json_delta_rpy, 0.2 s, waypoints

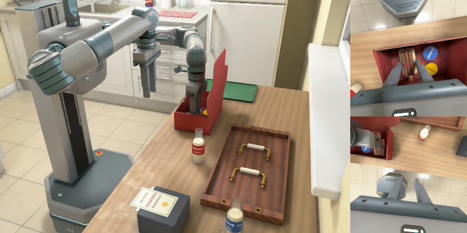R 528 -245 231, 0 1 -100, 0 -100 -1, 40. L 642 -42 44, 0 0 -100, 0 100 0, 51. Base. Camera 966 -1162 714, -30 81 -50, 94 34 -1

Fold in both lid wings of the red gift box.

{"right": {"position": {"x": 0.0, "y": 0.8, "z": -0.1}, "rotation": {"roll": -0.5, "pitch": 0.0, "yaw": -0.1}}, "left": {"position": {"x": 0.0, "y": 0.0, "z": 60.0}, "rotation": {"roll": -0.1, "pitch": -0.1, "yaw": -0.1}}, "base": {"forward": -0.2, "left": -0.1, "turn_left": 0.0}}
